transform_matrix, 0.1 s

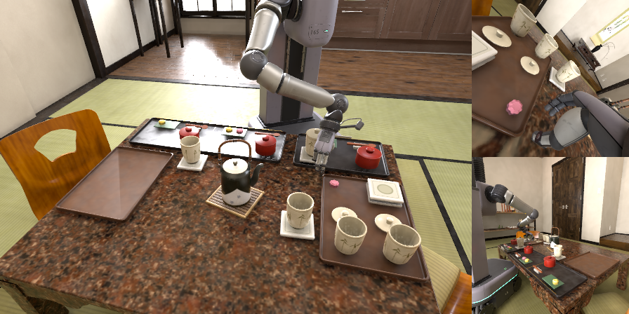R 475 -123 393, -1 0 -100, 69 -72 0, 39, tips 13 13 105, 20 65 105, 6 65 105, -8 34 56. Base. Camera 1159 -591 996, -79 20 -58, 26 97 -3
matrix: 0.725 0.689 -0.006 0.475 0.689 -0.725 -0.001 -0.123 -0.005 -0.004 -1.000 0.393; gripper: 0.039; thumb: 0.013 0.013 0.105; index: 0.020 0.065 0.105; middle: 0.006 0.065 0.105; ring: -0.008 0.034 0.056
base: 0.000 0.000 0.000

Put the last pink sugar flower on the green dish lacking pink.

matrix: 0.782 0.623 0.002 0.509 0.623 -0.782 -0.001 -0.096 0.000 0.002 -1.000 0.374; gripper: 0.038; ring: -0.008 0.034 0.055
